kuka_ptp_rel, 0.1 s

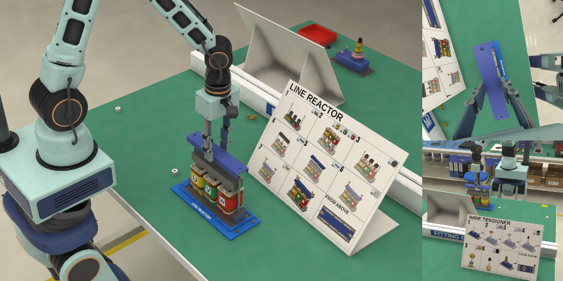R joints 6 17 -26 126 10 40 52, 356 -184 195, -1 0 -100, -100 1 1, 39. Torso joints 410. Base. Camera -452 -1120 1165, 51 61 -61, 77 -64 0

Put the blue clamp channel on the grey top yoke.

PTP_REL {A1 0.13, A2 0.12, A3 0.05, A4 0.25, A5 0.15, A6 -0.37, A7 -0.23}
GRIP(24.7)
